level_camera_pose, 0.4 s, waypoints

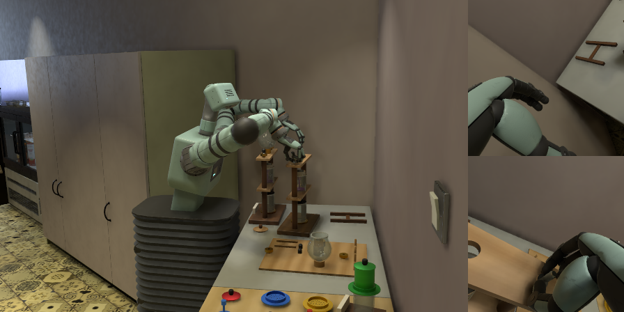R 226 409 1870, 8 99 12, 82 0 -57, 4, tips 15 26 91, 16 48 92, 6 37 56. L 271 414 2343, 0 100 0, -91 0 42, 69, tips 13 1 104, 18 -80 105, 3 -79 105. Base. Camera 697, -1 20 98, 100 3 0
R557602718508599512582500443004t500500500i500500500m500500500 L568603836500600500409500542069t500500500i500500500m500500500 B500500500

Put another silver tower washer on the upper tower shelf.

R556603718508599512582500443000t500504498i500497498m500500501
